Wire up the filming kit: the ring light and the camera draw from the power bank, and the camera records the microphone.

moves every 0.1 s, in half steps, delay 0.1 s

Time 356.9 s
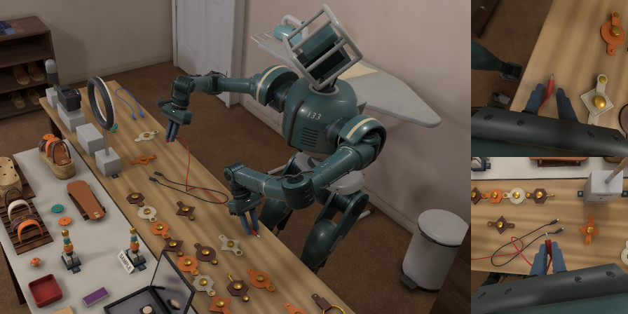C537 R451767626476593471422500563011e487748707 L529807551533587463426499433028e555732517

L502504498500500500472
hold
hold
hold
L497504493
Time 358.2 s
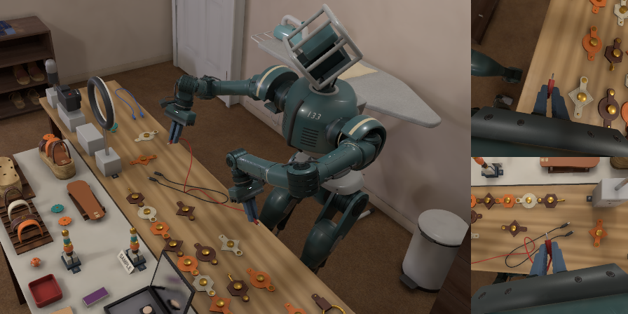C537 R456761615476593472423500564011e480748696 L529791549529587461420500440010e557719515

L488468479504536501500
L488470479504536501500
L488472481504538499500
L488474481504538499500
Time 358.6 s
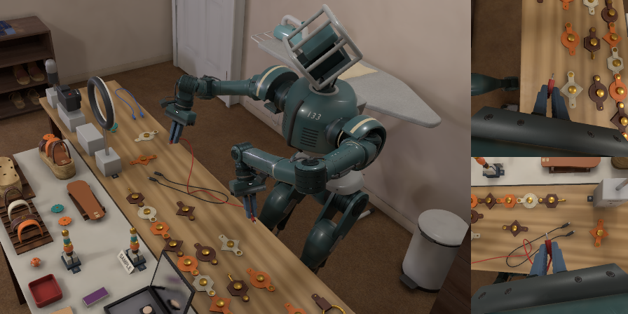C537 R456761615476593471423500564011e480747696 L526784544518589458406502465010e561714512

L490472482504536499500
L490472482504536501500
L488472481504536501500
L490472482504536499500
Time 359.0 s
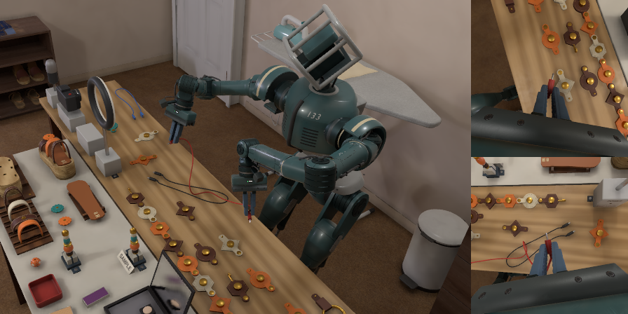C537 R456761615476593471423500564011e480747696 L524778540505590458400503493010e566709508

L490472482504536499500
L489472483506538501500
L489472483506538499500
L489472483504536499500
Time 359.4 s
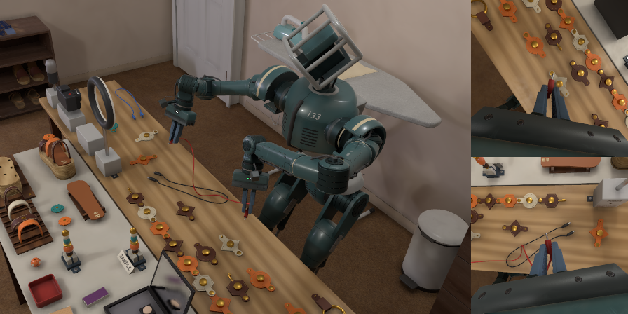C537 R456761615476593471423500564011e480747696 L521772536494592462402502522010e574706504

L489470483504536501500
L489472483504536501500
L489472483504538499500
L491474486504534499500
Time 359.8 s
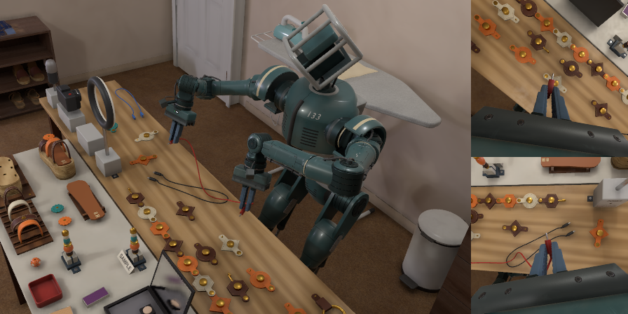C537 R456761615476593471423500564011e480747696 L519765532484593468412501548010e582705500

L492478488504528501500
L495486493502518500500
hold
hold
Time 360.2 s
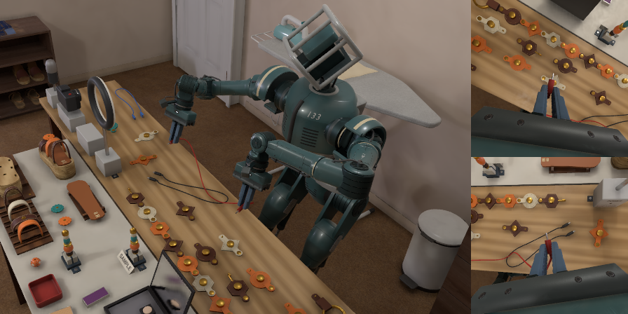C537 R456761615476593471423500564011e480747696 L517761530478594474423500563010e587704498

hold
R491486514 L506486493
R480470529e503472523 L509472487
R477464532e504460529 L511466486
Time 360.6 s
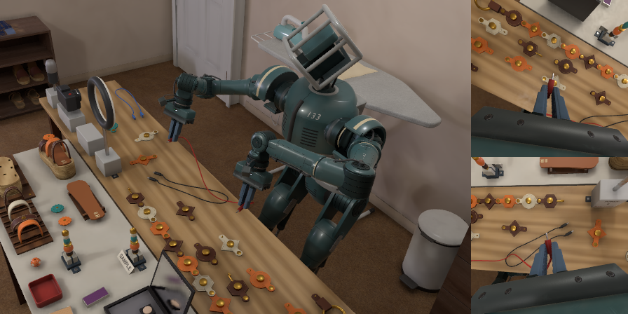C537 R454759617476593471423500564011e480747697 L518759529479594474422500563010e588704498

R479468530 L509468487
R488480520 L506480491
hold
hold
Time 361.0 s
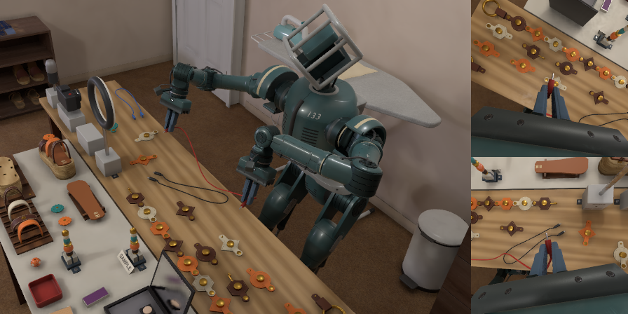C537 R451753623476593471423500564011e481740701 L520754527479594474422500563010e592702497

hold
hold
hold
hold
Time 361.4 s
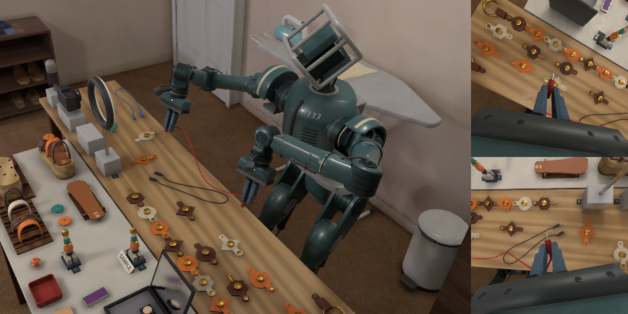C537 R451753623476593472423500564011e481740701 L520754527479594474422500563010e592702497

hold
hold
hold
hold
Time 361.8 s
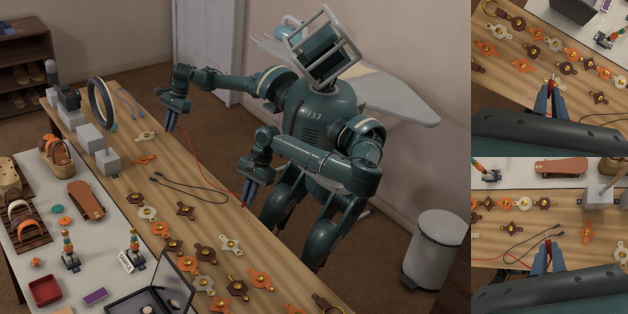C537 R451754623476593472423500564011e481740701 L520754527479594474422500563010e592702497

B500498500
B500496500
B500495500
B500493500
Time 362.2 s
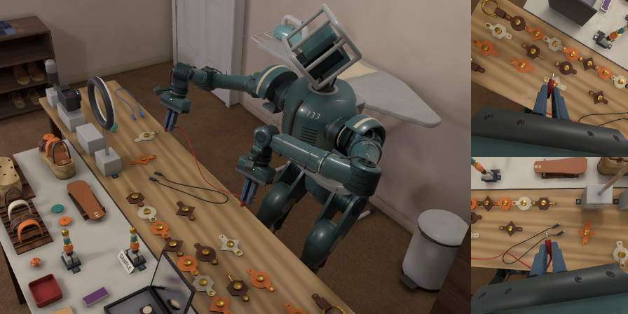C537 R450754623476593472423500564011e480741702 L519754528479594474422500563010e591702498

B500491500
B500489500
B500487500
B500485500
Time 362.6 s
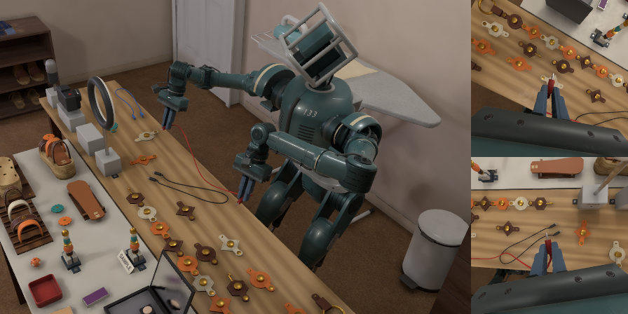C537 R448754627476593472423500564011e478741705 L516754531479594474422500563010e589702501

B500484500
B500482500
B500480500
B500478500
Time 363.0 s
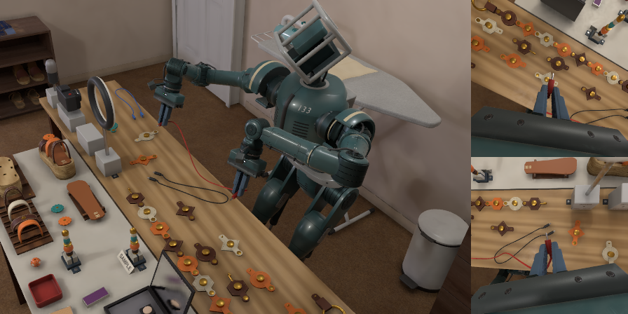C537 R443753633476593472423500564011e474740711 L512754537479594474422500563010e585702507

B500477500
B500476500
B500474500
B500472500
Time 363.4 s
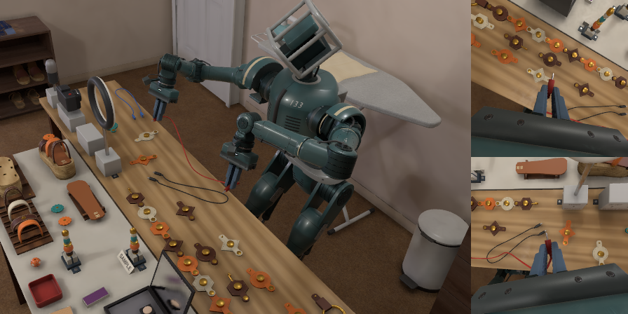C537 R437754642476593472423500564011e468740719 L506754546479594474422500563010e579702515

B500471500
B499470500
L500500500 B499469500
B500467500
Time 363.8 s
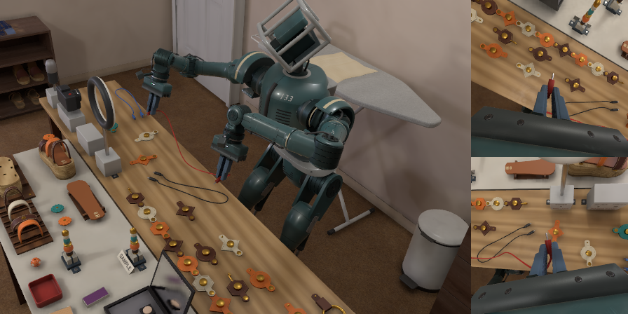C537 R430754652476593472423500564011e461740730 L498754557479594474422500563010e572702526

B500466500
B500465500
B500465500
B500464499
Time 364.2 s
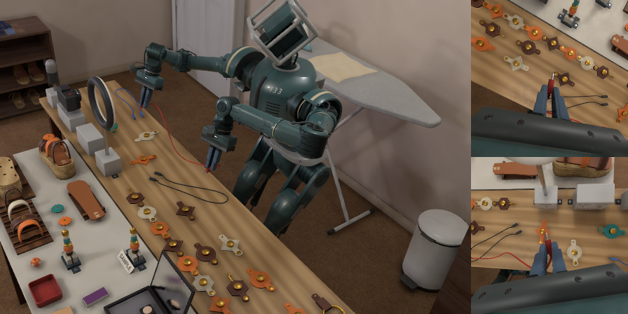C537 R421754665476593472423500564011e452740742 L490754569479594474422500563010e563702538

B500463499
B500462500
B500461500
B500461500
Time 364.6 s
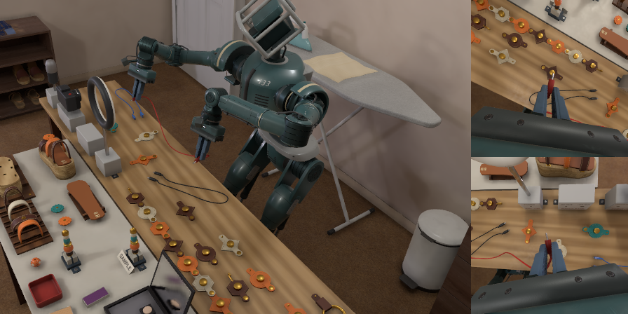C537 R411754679476593472423500564011e443740755 L480754583479594474422500563010e553702552

B500461500
B500461500
B500461500
B500460500
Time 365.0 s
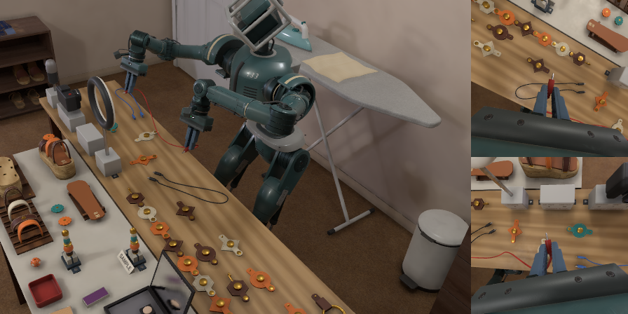C537 R401754693476593472423500564011e432740770 L469754597479594474422500563010e543702566

B500460500
B500460500
B500461500
B500461500
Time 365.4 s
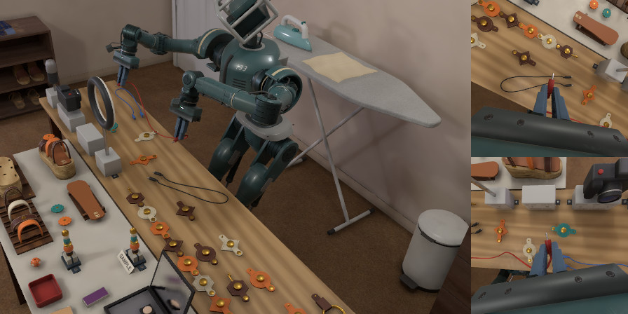C537 R391754707476593472423500564011e422740784 L459754612479594474422500563010e533702580

B500461500
B500461500
B500462500
B500463500
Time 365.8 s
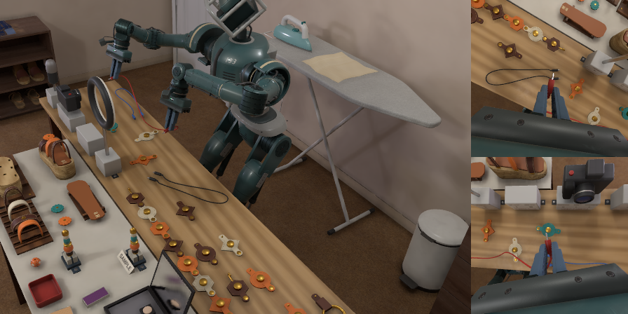C537 R381754722476593472423500564011e412740798 L449754626479594474422500563010e522702595

B500463500
B499464500
B499465500
B500466499
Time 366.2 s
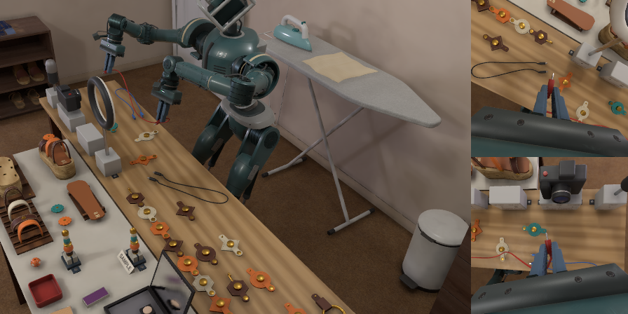C537 R371754735476593472423500564011e402740812 L440754640479594474422500563010e513702608

B500467499
B500468500
B500469500
B500471500
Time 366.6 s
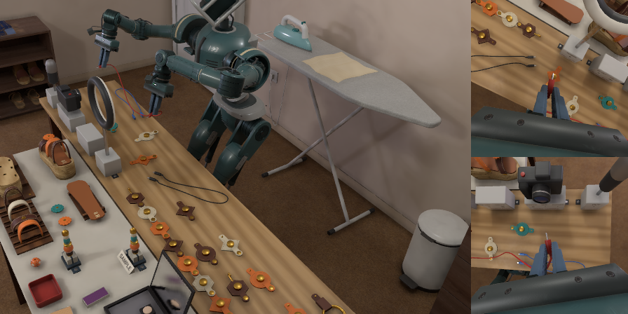C537 R363754747476593472423500564011e394740824 L431754652479594474423500563010e504702620

B500472500
B500473500
B500475500
B500476500
